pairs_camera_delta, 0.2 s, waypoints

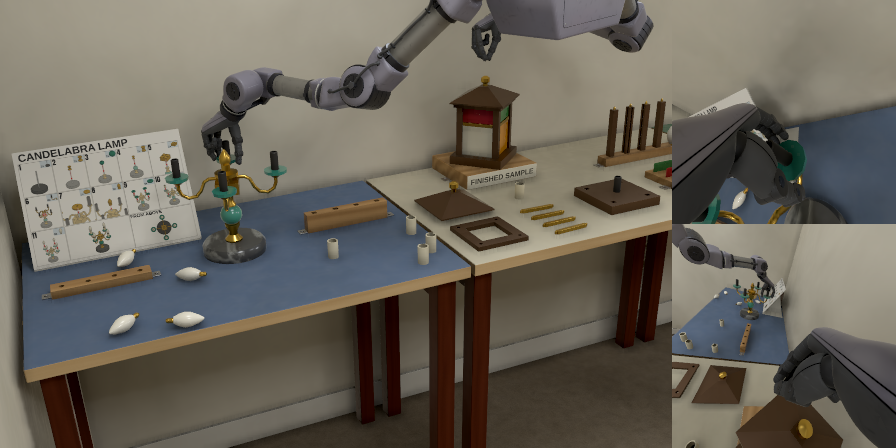R 426 -476 2180, 0 100 8, -100 0 1, 0, tips 15 41 124, 21 52 125, 5 49 125, -12 41 60, -27 39 55. L -281 -174 1989, 7 91 40, 77 21 -60, 66, tips 15 -6 124, 24 -87 126, 5 -87 125, -11 -40 66, -27 -38 59. Base. Camera 831, -5 -92 -40

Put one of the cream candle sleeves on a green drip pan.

R: thumb thumb_x=+1 thumb_y=+4 thumb_z=-1 index index_x=+0 index_y=-2 index_z=-1 middle middle_x=+0 middle_y=+0 middle_z=-1 ring ring_x=+0 ring_y=+0 ring_z=+0 little little_x=+0 little_y=+0 little_z=+0 | L: position x=+0 y=+0 z=+1 grip=+1 thumb thumb_x=+0 thumb_y=+1 thumb_z=+0 index index_x=+0 index_y=+0 index_z=+0 middle middle_x=+0 middle_y=+0 middle_z=+0 ring ring_x=+0 ring_y=+0 ring_z=+0 little little_x=+0 little_y=+0 little_z=+0 | base forward=+0 left=+0 turn_left=+0.0
